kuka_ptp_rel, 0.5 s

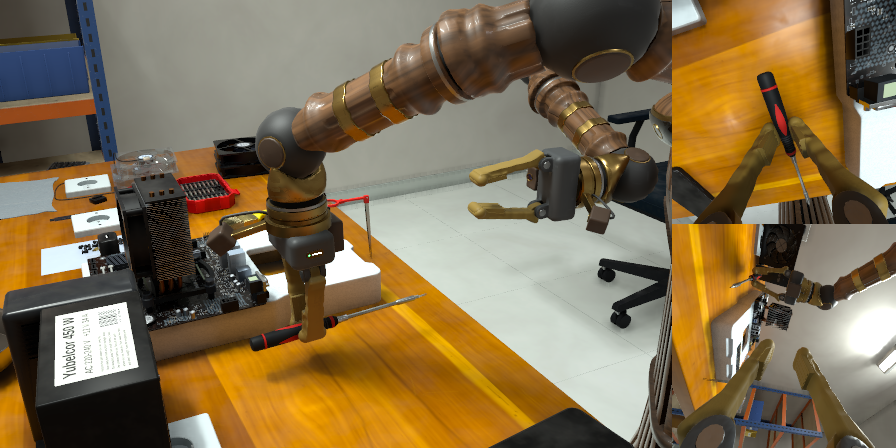R joints 87 -13 65 111 -12 91 21, 370 221 900, 81 59 0, 0 0 100, 26. L joints 120 45 31 75 -56 -63 55, 524 430 803, -2 -2 -100, 71 -70 0, 14. Torso joints 276. Camera 239 1014 1193, 36 -85 -39, -93 -37 -3

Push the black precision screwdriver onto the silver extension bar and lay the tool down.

L: PTP_REL {A1 -1.81, A2 -0.58, A3 -0.49, A4 -0.59, A5 0.52, A6 1.90, A7 -0.36}
L: GRIP(0.0)
